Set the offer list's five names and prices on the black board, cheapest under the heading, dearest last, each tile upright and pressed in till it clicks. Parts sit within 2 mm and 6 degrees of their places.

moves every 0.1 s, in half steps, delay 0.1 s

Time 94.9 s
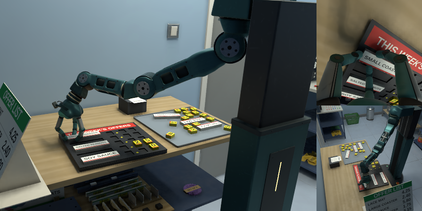C519 R420642553501600500587499549039t500472652i524514652m476514652e496580539

Rt500498500i501501500m499501500
Rt500498500i501501500m499501500
Rt500495500i503502500m497502500
Rt500495500i504502500
hold
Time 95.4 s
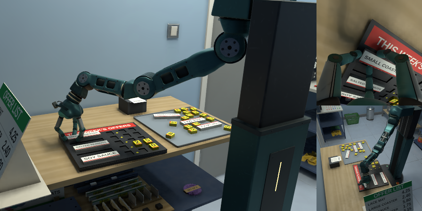C519 R420642553501600501587499549047t500468652i528516652m472516652e496580539

Rt500497500
hold
R500496500t500499500
R500492500
R500486500t500501500
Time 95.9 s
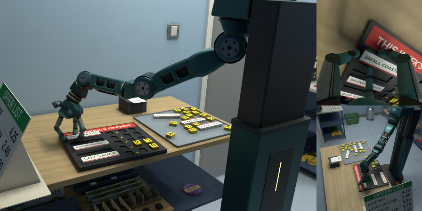C519 R420641553501600500587499549051t500465652i529517652m472516652e496580539

R500480500m499501500
R500478500
R500480500
hold
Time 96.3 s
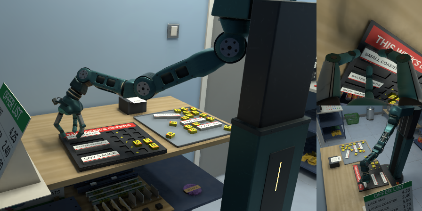C519 R420637553501600500587499549051t500466652i529517652m471517652e496580539

R500496500
hold
hold
R506498513503498499500t500501500i498499500m502499500
R511496528507494498500t500503500i496498500m504498500
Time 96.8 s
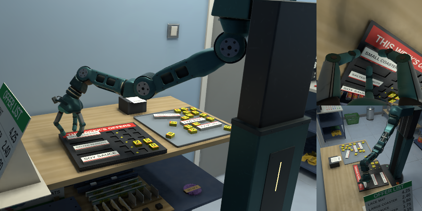C519 R420636554502600501587498549051t500466652i529517652m471517652e497580539

R517492550513492501500
R527488568521490502500t500503500
R541488584530488501500t500503500i496498499m504497499
R553488595540486501500t500500501i499500500m501500500
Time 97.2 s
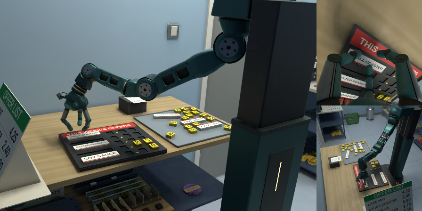C519 R426634569500599517583490555042t500470652i525515652m475515652e501584542

R569488599548486503500t500502500i496498499m504498499
R582488598551488502500t500509497i489494496m511494496
R590490595548486499500t500501500i501501501m499501501
R593490593545482496500
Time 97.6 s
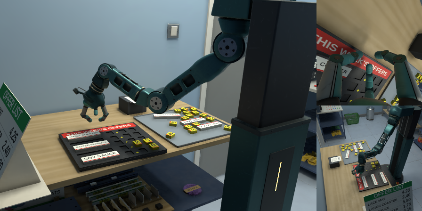C519 R443631591496587550577471557029t500475651i519511650m481511650e514598542

R592490595537478488500t500495502
R589492598531478480500
R585490601525478469500
R584490601519478460500
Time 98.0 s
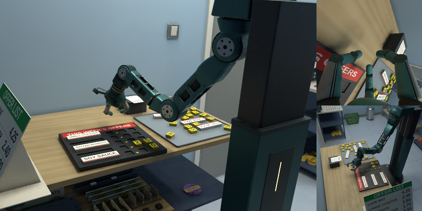C519 R464629612497573568561447559041t500471652i525514653m475514653e524603546

R582486600514478452500
R586484599512478447500
R590480595508476445500
R594482590503474441500
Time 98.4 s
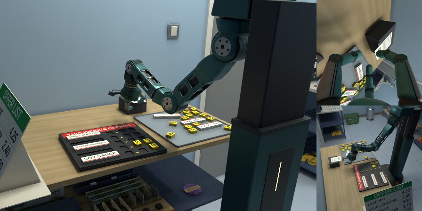C519 R483625634510566575526426562041t500471653i525514653m475514653e524597556

R599490583499472440500
R605502577496466438500
R612514566491458441500
R617522558485452445500
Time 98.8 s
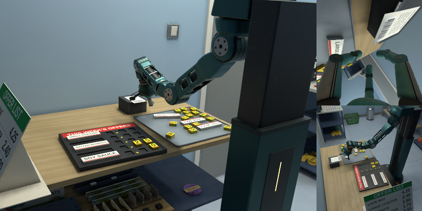C519 R507625650519562576475428564041t500471653i525514653m475514653e529593565

R618522545479448455500
R616518534471446465500
R614516527461444474500
R613514524450446481500
